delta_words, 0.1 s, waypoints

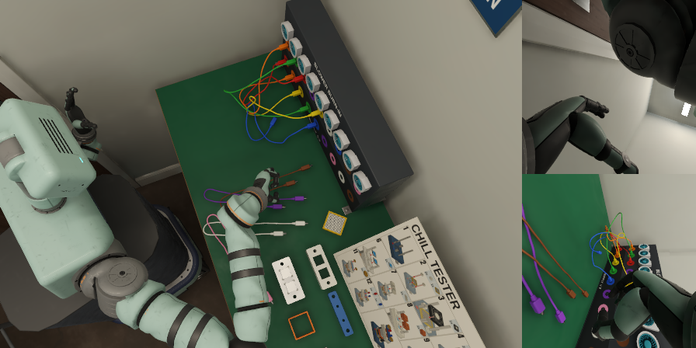R 45 946 273, 61 79 4, -1 -5 100, 14, tips 14 21 91, 14 58 92, 5 37 62. L -470 874 466, 68 -72 -13, 44 55 -70, 81, tips 13 10 103, 18 -89 104, 3 -90 105. Base. Camera 1875, 0 95 31, 100 0 0

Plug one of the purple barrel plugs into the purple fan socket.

R left 16 down 3 near 35 tipnear 2 cw 1 tipright 3 open 1t500500500i500499500m500500500 L left 1 away 1 tipaway 0t500500500i500500500m500500500 B500500500
